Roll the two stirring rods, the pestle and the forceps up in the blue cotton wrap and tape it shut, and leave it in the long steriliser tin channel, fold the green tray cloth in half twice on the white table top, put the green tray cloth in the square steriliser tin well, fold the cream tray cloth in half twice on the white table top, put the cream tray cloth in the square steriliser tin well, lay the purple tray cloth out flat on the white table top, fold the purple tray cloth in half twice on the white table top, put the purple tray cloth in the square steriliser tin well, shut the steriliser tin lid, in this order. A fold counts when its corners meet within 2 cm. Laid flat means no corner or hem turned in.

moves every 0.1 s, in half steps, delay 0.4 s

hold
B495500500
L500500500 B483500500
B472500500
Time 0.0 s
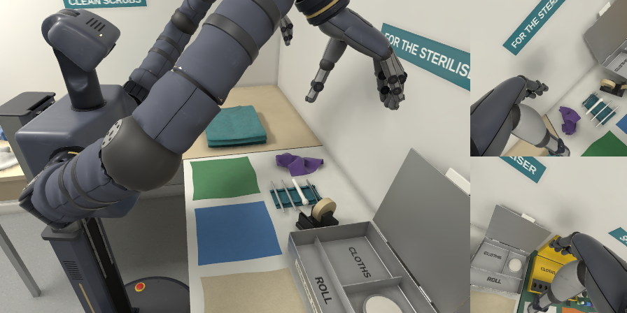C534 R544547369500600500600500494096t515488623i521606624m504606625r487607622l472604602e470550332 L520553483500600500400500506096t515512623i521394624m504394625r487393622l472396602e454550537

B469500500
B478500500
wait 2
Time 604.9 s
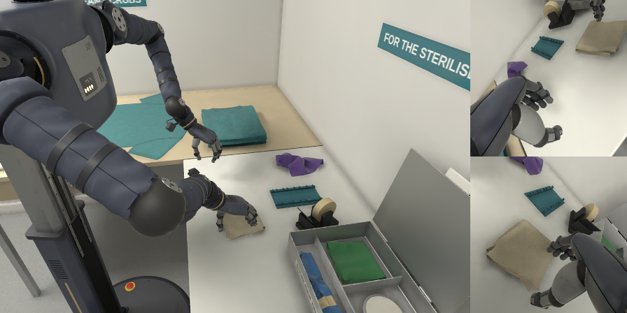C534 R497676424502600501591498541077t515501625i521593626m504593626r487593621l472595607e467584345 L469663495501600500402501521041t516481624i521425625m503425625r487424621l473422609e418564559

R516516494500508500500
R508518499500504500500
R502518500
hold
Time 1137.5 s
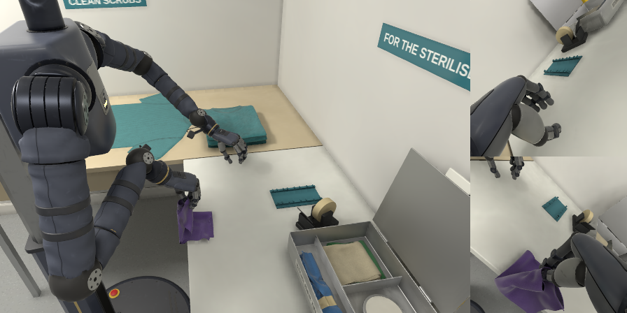C534 R461662435505600502593495535000t514539626i522551626m503549626r487547622l473549609e419633347 L496673506531594485415535540034t515478624i521429626m504428625r488428622l472426609e404591556

hold
hold
hold
R504502502498500502500
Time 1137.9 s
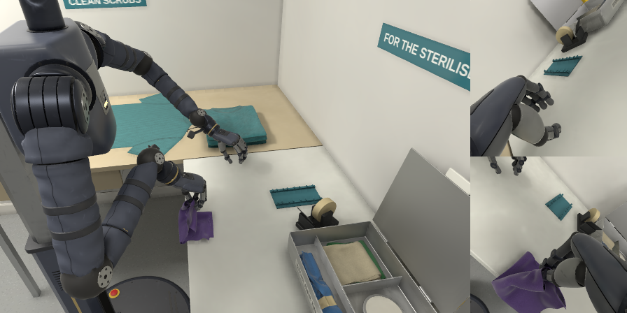C534 R464664435500600500593499537000t514539626i522551626m503549626r487547622l473549609e423633349 L496673506531594485415535540034t515478624i521429626m504428625r488428622l472426609e404591556

R506504501496502504500
R506506501497502506500
R506506501499502508500
R508506501499502508500
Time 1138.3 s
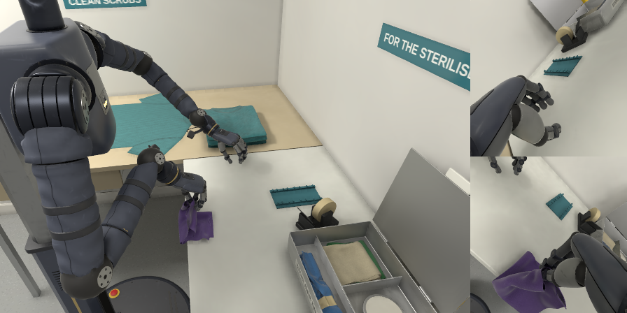C534 R464664435500600500593500537000t514539626i522551626m503549626r487547622l473549609e423633349 L496673506531594485415535540034t515478624i521429626m504428625r488428622l472426609e404591556

R508506501497502506500
R506506501497502506500
R506504501497504506500
R508506501497504506500
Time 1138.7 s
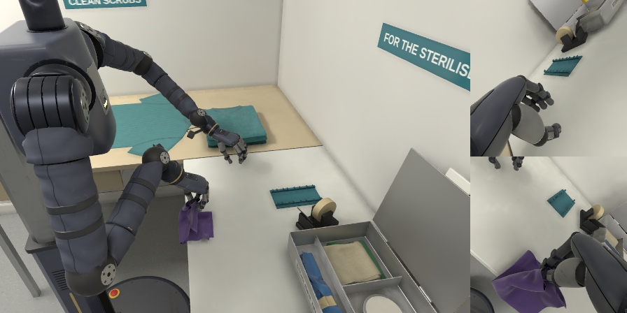C534 R465665436495600499593505536000t514539626i522551626m503549626r487547622l473549609e425634351 L496673506531594485415535540034t515478624i521429626m504428625r488428622l472426609e404591556

R508506503499502506500
R506506501499502508500
R508506499497502508500
R508506501497502506500
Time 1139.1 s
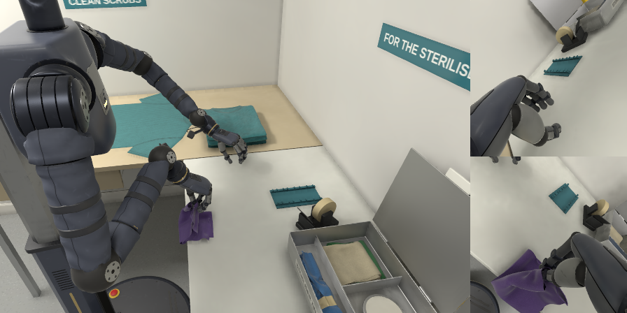C534 R467667436490599496594511534000t514539626i522551626m503549626r487547622l473549609e426634353 L496673506531594485415535540034t515478624i521429626m504428625r488428622l472426609e404591556

R506504503497502506500
R506506501497502506500
R506506499499502506500
R504506500499502508500
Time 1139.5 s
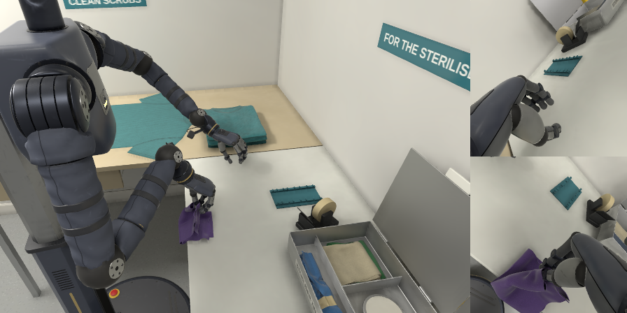C534 R468668436484599495593517532000t514539626i522551626m503549626r487547622l473549609e428635356 L496673506531594485415535540034t515478624i521429626m504428625r488428622l472426609e404591556

R504508502497502508500
R504508502497502506500
R504506502499502506500
R504508500499502508500
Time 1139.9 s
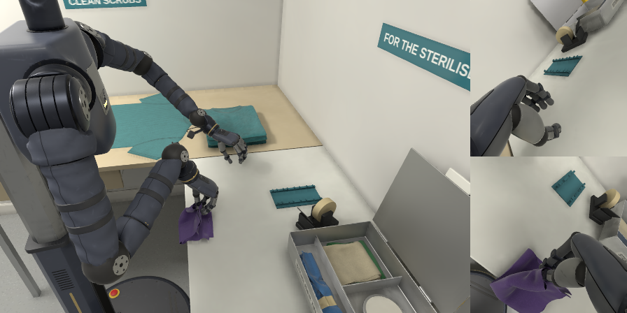C534 R470669436479598493593522530000t514539626i522551626m503549626r487547622l473549609e429635358 L496673506531594485415535540034t515478624i521429626m504428625r488428622l472426609e404591556

R504508500497502508500
R504508502497502506500
R506508501499502506500
R506506499499502508500
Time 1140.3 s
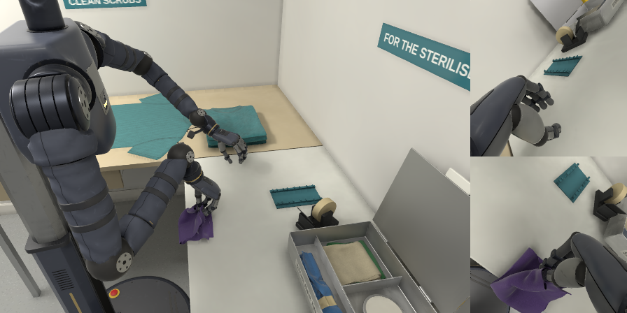C534 R470671437473596492592528528000t514539626i522551626m503549626r487547622l473549609e430636360 L496673506531594485415535540034t515478624i521429626m504428625r488428622l472426609e404591556

R504506500497502508500
R504508502497502506500
R504508502499502506500
R504508500499502506500
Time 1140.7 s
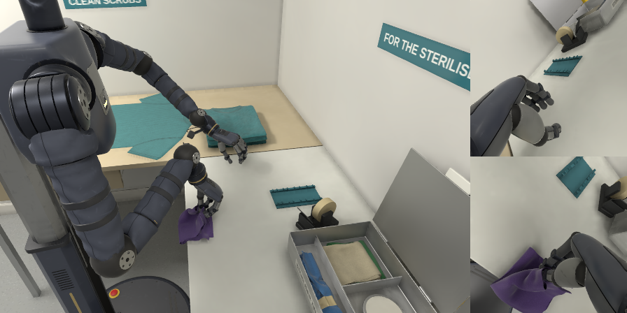C534 R471673437468594491591533526000t514539626i522551626m503549626r487547622l473549609e431636363 L496673506531594485415535540034t515478624i521429626m504428625r488428622l472426609e404591556

R504506500499500506500
R502502500498500504500
R500500500
hold
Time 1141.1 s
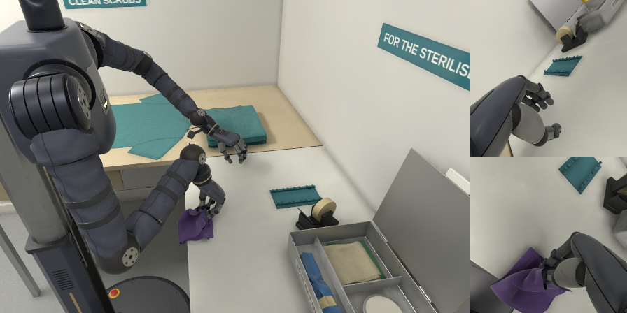C534 R472674437462592490589539524000t514539626i522551626m503549626r487547622l473549609e433636365 L496673506531594485415535540034t515478624i521429626m504428625r488428622l472426609e404591556

hold
hold
hold
hold
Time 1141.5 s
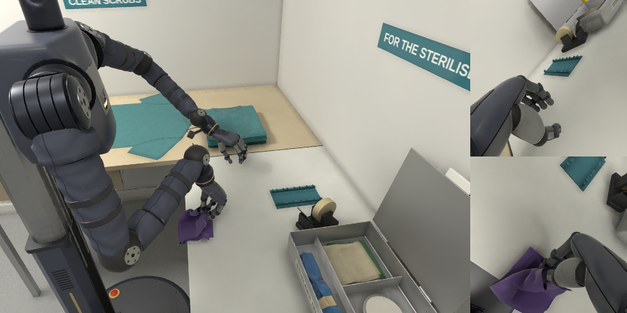C534 R472675437459591489588542523000t514539626i522551626m503549626r487547622l473549609e434636366 L496673506531594485415535540034t515478624i521429626m504428625r488428622l472426609e404591556

R500500500498504500500
R500502502494506501500
R500502502494508503500e513500511
R500502502492510503500e519498506
R502502500492510501500e519496508
R500500502492510501500e517496508
R500500502492510501500
